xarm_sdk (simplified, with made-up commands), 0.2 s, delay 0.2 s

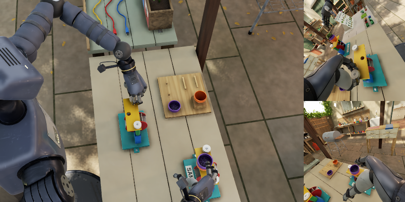R 500 -262 303, 7 76 -64, 100 -9 0, 96, tips 15 -12 123, 21 106 124, 4 106 125, -13 107 122, -28 104 102. L 454 155 173, 0 0 -100, -11 99 0, 21, tips 13 -28 124, 24 -64 125, 5 -65 125, -10 -40 61, -21 -39 56. Base. Camera 189 -553 1403, 23 46 -86, 91 -41 2
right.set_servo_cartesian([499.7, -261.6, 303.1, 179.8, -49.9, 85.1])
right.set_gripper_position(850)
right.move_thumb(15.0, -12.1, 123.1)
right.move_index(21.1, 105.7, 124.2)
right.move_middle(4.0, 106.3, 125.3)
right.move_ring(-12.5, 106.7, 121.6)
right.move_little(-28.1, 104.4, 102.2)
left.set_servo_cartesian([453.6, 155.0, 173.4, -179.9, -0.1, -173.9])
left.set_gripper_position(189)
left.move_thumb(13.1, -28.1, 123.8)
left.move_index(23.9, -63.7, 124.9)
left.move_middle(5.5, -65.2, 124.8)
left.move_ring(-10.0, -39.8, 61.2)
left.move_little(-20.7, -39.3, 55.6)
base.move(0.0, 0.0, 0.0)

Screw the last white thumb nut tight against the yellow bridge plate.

right.set_servo_cartesian([499.9, -262.0, 302.9, 179.8, -50.0, 85.0])
left.set_servo_cartesian([454.3, 154.3, 173.2, -180.0, 0.0, -200.1])
left.set_gripper_position(45)
left.move_thumb(18.2, -56.4, 113.9)
left.move_index(21.3, -50.7, 120.9)
left.move_middle(5.7, -51.0, 118.9)
left.move_ring(-9.9, -40.7, 57.4)
left.move_little(-21.1, -40.4, 52.1)
base.move(-0.1, 0.0, 0.0)
